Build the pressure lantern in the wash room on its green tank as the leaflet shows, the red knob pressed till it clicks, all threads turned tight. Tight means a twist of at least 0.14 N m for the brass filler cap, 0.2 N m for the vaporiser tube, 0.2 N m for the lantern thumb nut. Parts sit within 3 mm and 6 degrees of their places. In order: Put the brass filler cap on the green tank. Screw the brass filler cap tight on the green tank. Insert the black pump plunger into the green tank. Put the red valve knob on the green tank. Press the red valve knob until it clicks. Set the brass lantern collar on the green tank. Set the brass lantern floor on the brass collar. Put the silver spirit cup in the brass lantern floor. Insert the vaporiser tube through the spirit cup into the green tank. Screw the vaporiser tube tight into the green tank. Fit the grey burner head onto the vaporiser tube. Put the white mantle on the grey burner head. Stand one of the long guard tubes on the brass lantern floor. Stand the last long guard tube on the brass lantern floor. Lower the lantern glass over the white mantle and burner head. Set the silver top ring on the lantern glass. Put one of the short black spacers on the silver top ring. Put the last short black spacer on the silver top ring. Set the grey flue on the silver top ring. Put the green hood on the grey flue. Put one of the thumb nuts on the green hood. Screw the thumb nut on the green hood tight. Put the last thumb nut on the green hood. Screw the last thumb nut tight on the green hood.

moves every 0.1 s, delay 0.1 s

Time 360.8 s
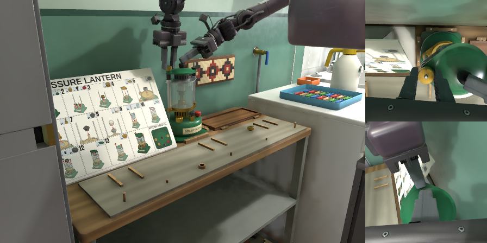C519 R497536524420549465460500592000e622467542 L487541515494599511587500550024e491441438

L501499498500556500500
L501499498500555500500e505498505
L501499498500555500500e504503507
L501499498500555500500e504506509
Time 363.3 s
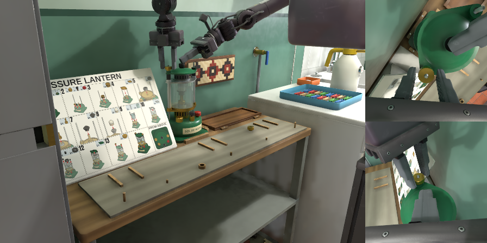C519 R497536524420549465460500592000e622467542 L487541515503599512598500479032e485449435

L500500499500445500500e502508506
L500500499500445500500
L500499499500444500500e508504513
L500500498500443500500e512498516
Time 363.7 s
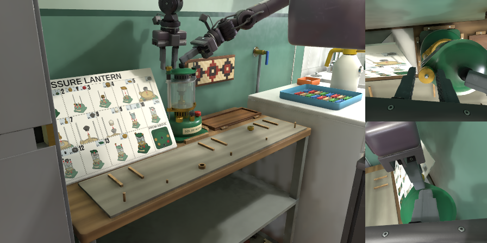C519 R497536524420549465460500592000e622467542 L487542515493599510580500560032e485453436

L500499499500443500500e515494517
L500499498500443500500e518494520
L501499498500443500500e519496521
L501499498500442500500e518498519
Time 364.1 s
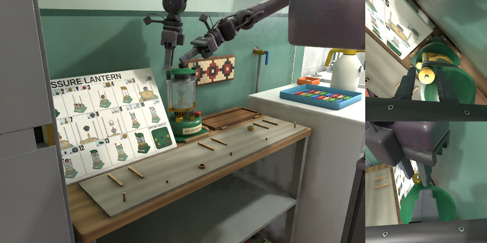C519 R497536524420549465460500592000e622467542 L486542514488599500505500600032e490451442

L500500498500442500500e517501518
L500500498500443500500e516503516
L501500498500443500500e514505514
L501499498500443500500e512505512
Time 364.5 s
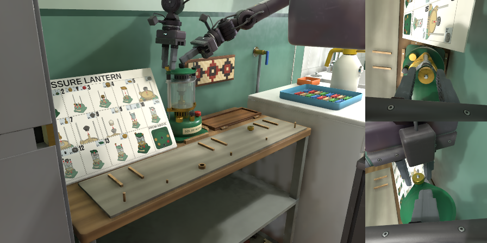C519 R497536524420549465460500592000e622467542 L487542514492599491426500567032e497450449

L501500498500443500500e508507509
L500500498500443500500e504507505
L500500498500444500500e501506502
L501500498500446500500e498503499
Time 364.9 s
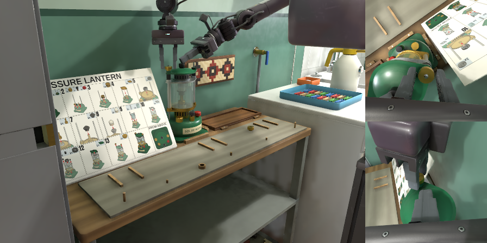C519 R497536524420549465460500592000e622467542 L487542514502599488401500486032e499451451

L501500498500451500481
L500499498500469500500
L500500498500489500500
L500500498500510500500
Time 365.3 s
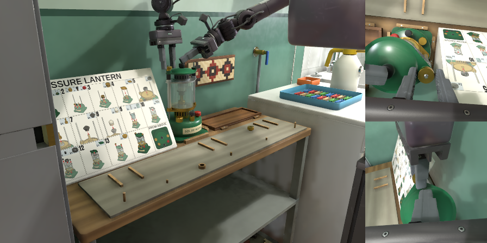C519 R497536524420549465460500592000e622467542 L487541514508599491425500434025e496453449

L500500498500527500500
L500500498500542500500e513491508
L500500498500552500500
L500500498500556500500
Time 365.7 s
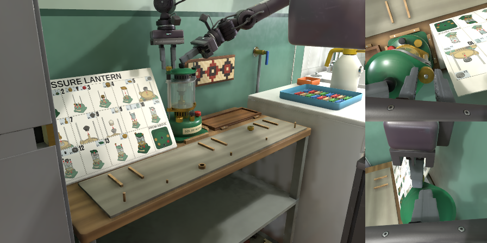C519 R498536524420549465460500592000e622467542 L487542514503599488403500476024e499450451

L500500498500557500500e506493502
L500500498500556500500e500497498
L500500498500556500500e496498496
L500500498500557500500e492499493
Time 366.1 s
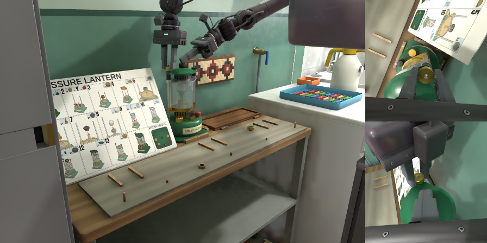C519 R497536524420548465460500592000e622467542 L487542514493599490419500558024e501446451

L500500499500557500500e490500491
L500500499500557500500e489500490
L500500499500557499500e488501489
L500500499500556499500e487501487
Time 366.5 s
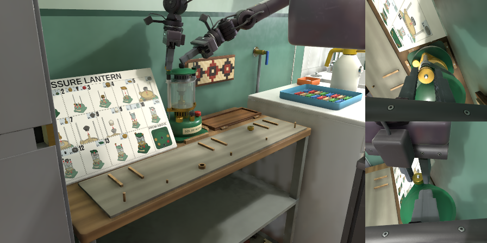C519 R498536524420549465460500592000e622467542 L486542515487599499494500600024e496444446

L500500499500556500500e489500488
L500500499500557500500e490501489
L500500499500557500500
L501500499500557500500
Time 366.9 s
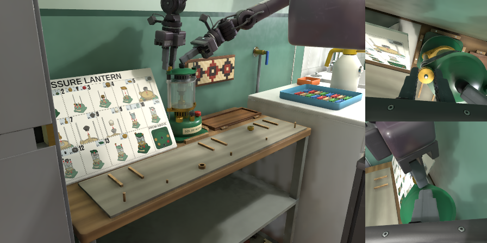C519 R497536524420549465460500592000e622467542 L487542515491599509572500569024e491443439

L501500499500557500500
L501500499500556500500
L501499499500555500500
L501499498500554500500e504500505
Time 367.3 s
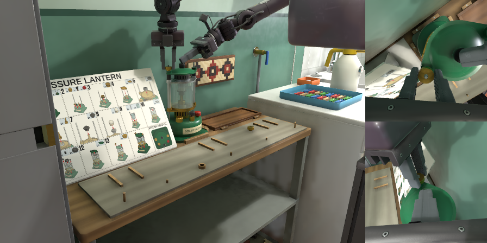C519 R497536524420549465460500592000e622467542 L487542515501599512600500491024e491439437

L501499498500554500500e503505508
L501499498500555500500e504506510
L501499498500555500500e507507513
L501499498500549500500e508508514
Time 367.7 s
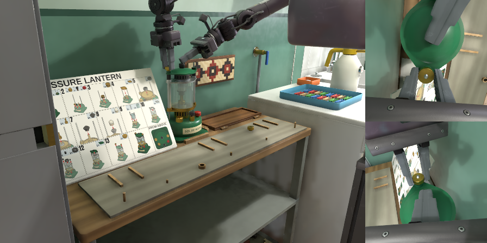C519 R497536524420549465460500592000e622467542 L487542515509599509568500427024e492439438

L501499498500541500500e506510513
L501499498500528500500
L501499498500513500500
hold
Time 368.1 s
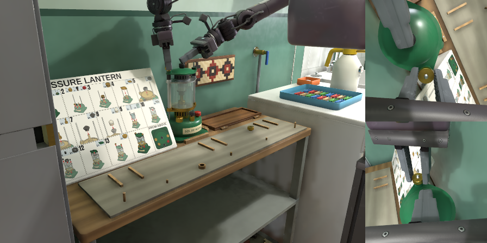C519 R497536524420549465460500592000e622467542 L487542515512599502514500401024e494441442

hold
L500499498500508500500
L500499498500514500500
L500499498500510500500
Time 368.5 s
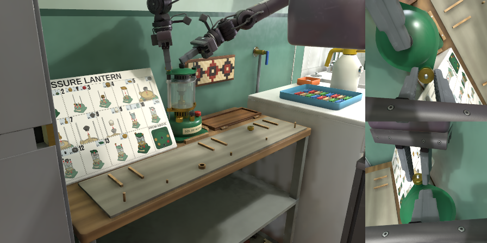C519 R497536524420549465460500592000e622467542 L487542515513599501503500400024e495441443

hold
hold
L501499498500501500510
L501499498500501500508
hold
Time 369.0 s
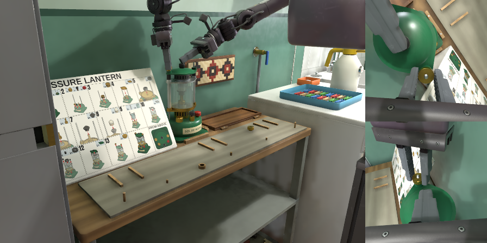C519 R497536524420549465460500592000e622467542 L487542515512599500497500400024e496440443

hold
L500500499500496500500
L499500499500476500500
L500500500500455500500e481519489
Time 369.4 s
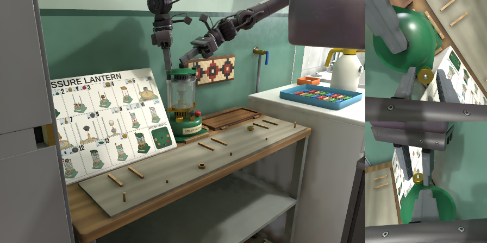C519 R498536524420549465460500592000e622467542 L487541515512599500499500400032e496440443

L500500499500445500500
L498500498500443500500
L499499499500443500500
L500500499500443500500
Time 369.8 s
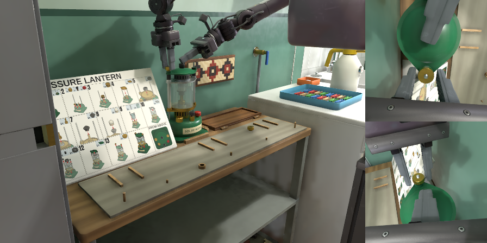C519 R497536524420549465460500592000e622467542 L487542515509599509570500428032e487447437

L501500499500443500500
L500499499500443500500
L500500499500444500500e503507508
L500500499500448500481
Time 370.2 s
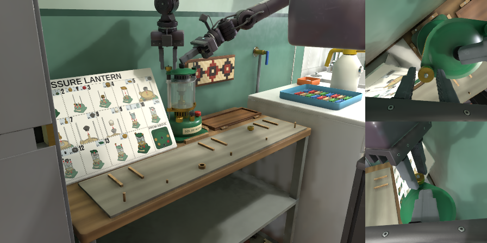C519 R497536524420549465460500592000e622467542 L487542515500599512600500497032e484453434

L500499499500467500500
L500499499500490500500
L501500499500517500500
L500500499500539500500
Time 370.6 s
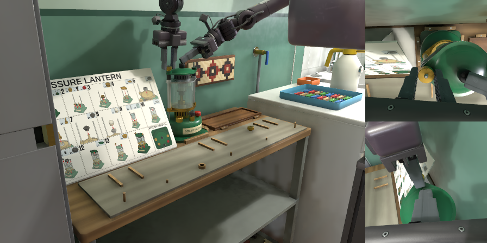C519 R497536524420549465460500592000e622467542 L487541515493599510584500555025e485454436

L501500499500551500500
L501500499500555500500
L501500499500557500500
L501500498500558500500e510489510
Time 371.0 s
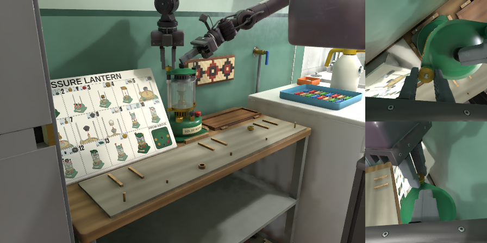C519 R497536524420549465460500592000e622467542 L487541515502599512599500488024e484451434

L501500498500558500500
L501500498500558500500
L501500498500554501500e515497518
L501500498500547501500
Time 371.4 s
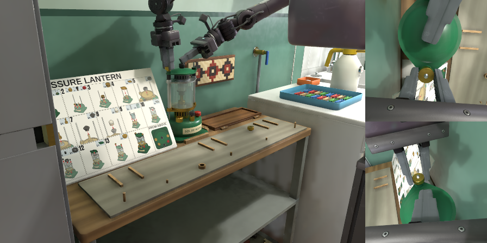C519 R497536524420549465460500592000e622467542 L487542515510599508563500422024e489446438

L501500498500530500500
L501500498500512500500
L500500498500504500500
hold
